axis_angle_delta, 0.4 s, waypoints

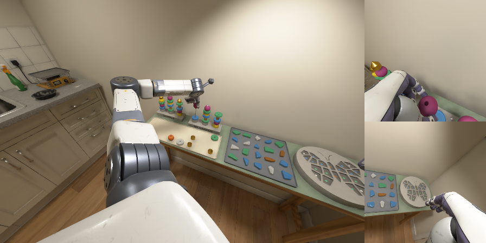R 477 31 424, 0 0 -100, 100 0 0, 96, tips 15 -12 123, 21 106 124, 4 106 125, -13 107 122, -28 104 102. L 494 656 173, 33 -1 -95, -2 -100 0, 21, tips 15 -22 124, 15 -70 125, 7 -45 62, -10 -42 56, -22 -42 51. Base. Head 63 40. Camera 89 76 609, 35 68 -64, 89 -46 0

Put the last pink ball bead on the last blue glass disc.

right position: 0.0 0.0 0.0
left position: 0.1 0.0 -3.1; gripper: 0.5; thumb: 0.1 -1.2 -0.2; index: 0.2 1.1 -0.3; middle: 0.0 0.1 0.1; ring: 0.0 0.0 0.0; little: 0.1 0.1 0.1
base: 0.0 0.0 0.0
head: -0.1 0.0
